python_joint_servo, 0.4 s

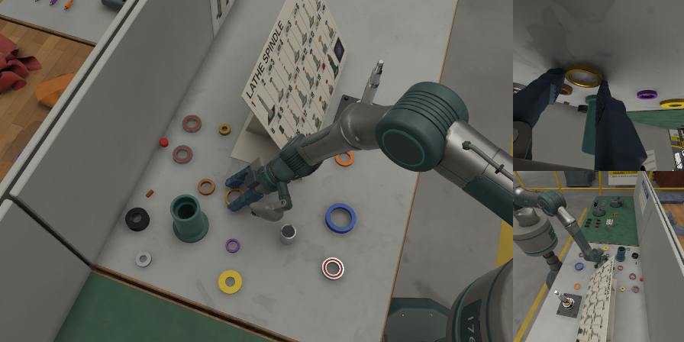R joints 40 79 76 90 33 -131, 651 -347 22, 63 19 -76, -18 98 9, 53. Torso joints 344. Base. Camera 589 120 1116, 1 -46 -89, -100 -2 1
arm.servo_j([0.702, 1.370, 1.319, 1.566, 0.580, -2.286])
arm.gripper.move(0.053)
torso.move(0.344)
base.move(0.000, 0.000, 0.000)

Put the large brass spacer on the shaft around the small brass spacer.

arm.servo_j([0.726, 1.173, 1.538, 1.486, 0.601, -2.252])
arm.gripper.move(0.045)
